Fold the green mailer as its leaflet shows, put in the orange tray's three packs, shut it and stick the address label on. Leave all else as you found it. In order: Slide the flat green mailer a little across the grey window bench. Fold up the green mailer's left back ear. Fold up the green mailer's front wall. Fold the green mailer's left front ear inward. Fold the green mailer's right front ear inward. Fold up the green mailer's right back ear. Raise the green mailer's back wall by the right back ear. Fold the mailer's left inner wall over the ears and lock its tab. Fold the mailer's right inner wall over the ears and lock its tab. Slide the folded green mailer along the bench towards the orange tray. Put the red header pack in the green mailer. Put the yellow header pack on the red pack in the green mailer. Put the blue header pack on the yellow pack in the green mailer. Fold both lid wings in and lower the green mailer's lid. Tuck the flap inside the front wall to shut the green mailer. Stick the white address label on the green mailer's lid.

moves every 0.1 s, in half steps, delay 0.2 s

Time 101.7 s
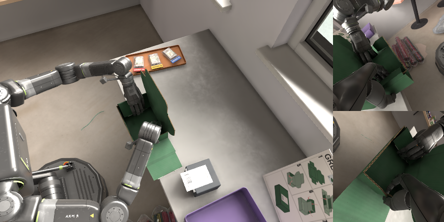C560 R494757360538591485466529589038t519544623i522556622m504637616r484633608l472600605e457725279 L462757404499600501457499590047t515477624i521415626m504416625r488414622l473414609e383732438

hold
Lt503471491i499509500m500510498r500506499
Lt503470490i500509500
hold
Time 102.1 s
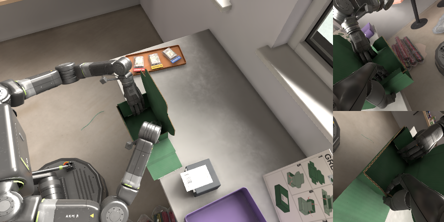C560 R494757360538591485466529590038t519544623i522556622m504637616r484633608l472600605e457725279 L461757404499600501457498590045t515476623i520416626m504417626r487415621l473415609e383732438

Lt503468489i500510499m501510497r500506500
hold
Lt503467488i500511499m500511497
hold
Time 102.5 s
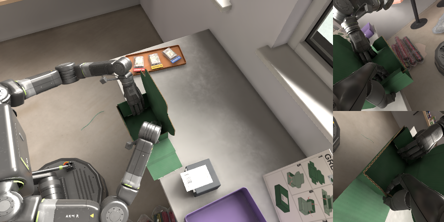C560 R494757360538591485466529590038t519544623i522556622m504637616r484633608l472600605e457725279 L461758405498600501457498590043t516475623i521417626m504418626r487416621l473415609e383732438

Lt503467487m500511497r500503500
L505492493t503464485i499515497m501516496r500506499l500502500
Lt501474491m500510499r500504500
Lt499484496i500505499m500507500
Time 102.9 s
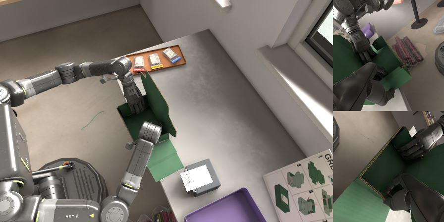C560 R494757360538591485466529590038t519544623i521556622m503636616r484633608l472600605e457725279 L461758405499600501457499590025t517465621i521424626m504426623r487420621l473415609e383732438

Lt498492498i501499500m500504500
Lt499486495i501500500m500506498r500503500
L504494491499498498500t501473487i500507499m500509497r500504499l500501500
L505494488t501468484i499512498m500510497r500505499l500502500
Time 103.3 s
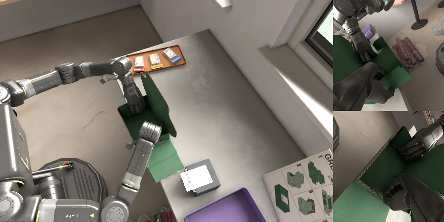C560 R494757360538591485467529590038t519543623i521556622m502636616r484633608l472600605e457725279 L461757404499600500457500590022t517465623i521427625m504429625r487424621l473417609e383733438

L506494487499498498500t502465483i499513497m500511497r500505499
L507494484t502465482i500510497m501510497l500502500
L506494483499498498500t502466483i500509497m501510497r500503500
Lt502468483i500509497r500503500l500502500
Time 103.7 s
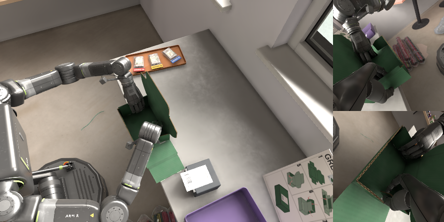C560 R494757360538591485467529590038t520543623i521556622m502636616r484633608l472600605e457725279 L461757404499600500455500589013t516461623i520433624m504433624r487430620l473419609e382733438

L503492489
L503492494496500498500m500509497r500503500l500502500
L501492497495500496500
L500492500495500496500r500503500l500502500
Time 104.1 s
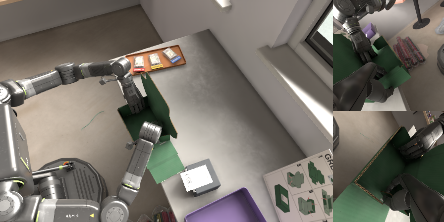C560 R494757360538591485467529590038t520543623i521556622m503636616r484633608l472600605e457725279 L461757403500600500455500589012t516461623i521434624m505434624r487433620l473421609e382733438

L500492500m500510496
L499492503496500498500t501470484i500510497m500511496r501504499l500502500
L498490504495500496500t501469484i500512497m500513496
L497490506495498496500m500513495r501505499l500502500
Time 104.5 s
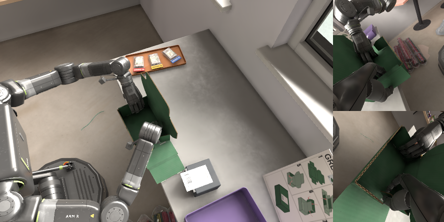C560 R495757360538591485467529590038t520543623i521556622m502636616r484633608l472600605e457725279 L461757404501600498455503589011t516459622i521433624m504433625r487433621l473423609e381734439

L497492506496498498500i500514496m501515495r500505499l500502500
L496492509494500497500i500515495m501516494
L496494509487500494500r500507498l500502500
L497494506480498489500
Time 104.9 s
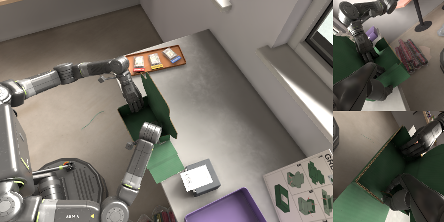C560 R494757360538591485467529590038t520543623i521556622m502637615r484633608l472600605e457725279 L461757405503600494455506589008t516456622i521433624m504433625r488433621l473425609e379735440

L496494505477498488500
L498494504480500489500t501474486i499514495m501515493r501507498l500502500
L498494501490500494500
L502494499503498501500
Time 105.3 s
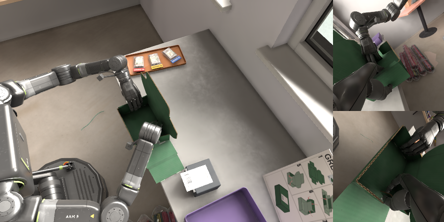C560 R494757360538591486467528590039t520543623i521556622m502638615r484633608l472600605e457725279 L460757406510598481456521587004t516453621i521434624m504435625r487434621l473427609e376738441

L502494496513498506500
L501494495516498507500
L500494496510500506500t501475486r500508497l500502500
hold
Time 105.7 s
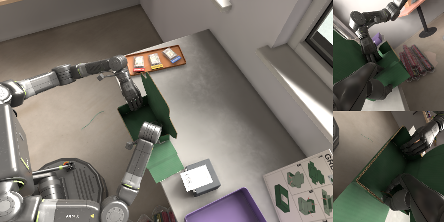C560 R494757360538591485467529590039t520543623i521556622m501638615r484633608l472600605e457725279 L460757406508599485455517588004t516454622i521435624m505435625r488434621l473428609e376738440

hold
L500496500t501477488i500511497m500513495r501506498l500502500
Lt500489496i500505499m500506498r501503499l500501500
Lt500501500i500499500m500499500r500499500l500499500
Ll500497500
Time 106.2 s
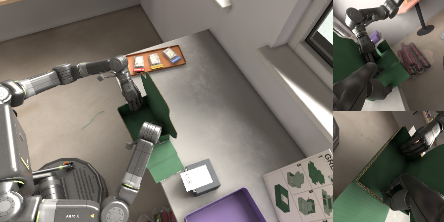C560 R494757360538591485467529590039t520543623i521556622m502638615r484633608l472600605e457725279 L460757406506599488455514588004t515454622i521435624m505435625r487435621l473430609e377737440

Lt500500499i500499499m500499499r500498500l500496500
Lt500500499i500499500m500499499r500498500l500496500
Lt500502499i500497500m500497499r500497500l500496500
Lt500518501i500488501m500491500r500492500l500492500
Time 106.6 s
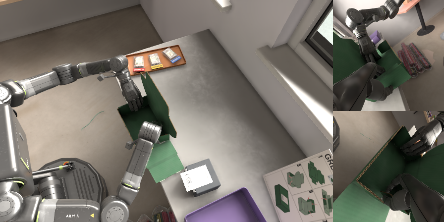C560 R494757360538591484467529590039t520543623i521556621m502638615r484633608l472600605e457725279 L460756406506599487455514588011t515458623i521432624m505433626r487432621l473428609e377737440

Lt500522502i500486501m499491500r500492500l500494500
Lt500517502m499492500r500494500l500498500
Li500498500m499496499r500497500l500502500
L504488491510500506500i500503500l500504500
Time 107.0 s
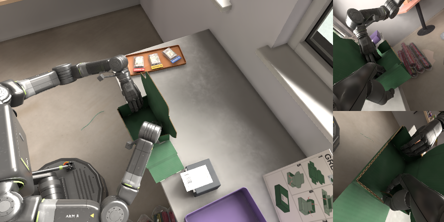C560 R494757360538591484467529590039t520543623i521556621m502638615r484633608l472600605e457725279 L460756406506599487455514588027t515467623i521425625m505426625r487426622l473422609e377737440

L509470479523500512500i500505500m500502500
L509448479522500510500i500505500m500504500
L505436488r500501500e528454500
L501432495503498501500m500502500r500503500
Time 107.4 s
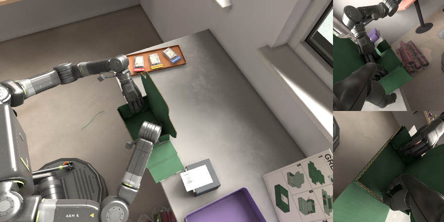C560 R494757360538591484467529590039t520543623i521556622m502638615r484633608l472600605e457725279 L461754404502600495455505589044t515479625i521420625m504420625r487421622l473423609e381733439

L503434494i500502500m500502500r500504500
L508454482i500503500m500503500r500504500
L513478471
L514504473
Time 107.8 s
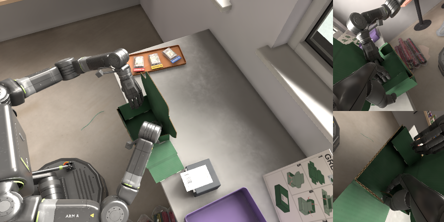C560 R494757360538591484467529590039t520543623i521556622m502638615r484633608l472600605e457725279 L462741403500600500454500589040t515479625i521424625m504424625r487424622l473424609e386725439

L509518483
L502526492
L501528497
L500526500
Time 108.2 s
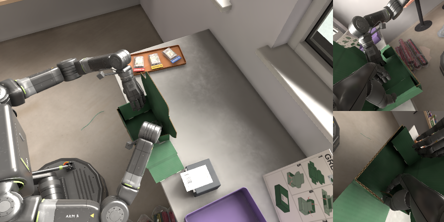C560 R494757360538591484467529590039t520543623i521556622m502638615r484633608l472600605e457725279 L464740398500600500454500589038t515479625i521427625m504426625r487426622l473424609e389724437

L500534500
L500544500499502503500
L499552503
L499554503t500499500
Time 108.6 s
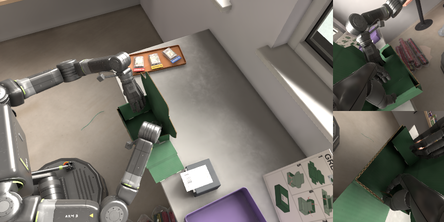C560 R494757360539591484467530590039t520543623i521556622m501638615r484633608l472600605e456725280 L464742397501600501454500589038t515480624i521427625m504427625r487426622l473424609e388725437

hold
L500536504t500499501
L500514504
L502490503
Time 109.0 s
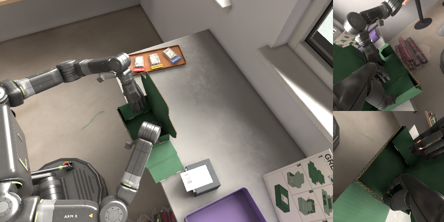C560 R494757360539591484467530590039t519543623i521556622m501639614r484633608l472600605e456725280 L464742397501600503454498589039t514480623i521427625m504427625r487426622l473424609e389725436

L501470502
L500466500t500499501
L497480499
Lt500501500
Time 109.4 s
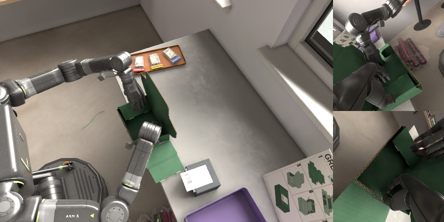C560 R494757360538591484467529590039t520543623i521556622m502638615r484633608l472600605e457725279 L465740397499600501454498589038t515479624i521427625m504427625r487426622l473424609e390724436

Lt500500499
hold
hold
L489502518486500492500
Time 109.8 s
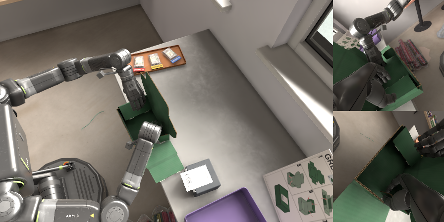C560 R494757360538591484467529590039t520543623i521556622m502638615r484633608l472600605e457725279 L464737397500600500455500589038t515479625i521427625m504427625r487426622l473424609e390723436

L482506533473500486500
L481520534469500483500
L489530520473500486500
L495538507477500488500
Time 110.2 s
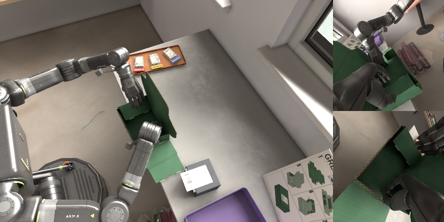C560 R494757360538591484467529590039t520543623i521556622m501638615r484633608l472600605e457725279 L463738400505599491455510589037t515479624i521427625m504427625r487426622l473424609e385727439

L500538500482500492500
L502538496496500500500e490516499
Rt501522490 L503536494511500507500
L506532490526500513500
